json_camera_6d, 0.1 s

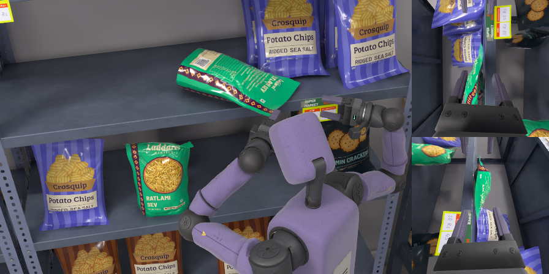R 329 -83 1584, -93 -20 30, -7 -71 -70, 46. L 185 -41 1546, 40 -56 73, -7 77 63, 46. Camera 2249, -4 -80 -59
{"right": {"position": [0.329, -0.083, 1.584], "rotation": [-0.354, 0.671, -0.652, -0.070, -0.714, -0.697], "gripper": 0.046}, "left": {"position": [0.185, -0.041, 1.546], "rotation": [0.913, 0.305, -0.271, -0.071, 0.772, 0.631], "gripper": 0.046}}

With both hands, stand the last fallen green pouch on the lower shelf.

{"right": {"position": [0.346, -0.087, 1.587], "rotation": [-0.415, 0.566, -0.713, 0.025, -0.776, -0.630], "gripper": 0.046}, "left": {"position": [0.187, -0.041, 1.545], "rotation": [0.908, 0.286, -0.307, -0.035, 0.781, 0.624], "gripper": 0.046}}
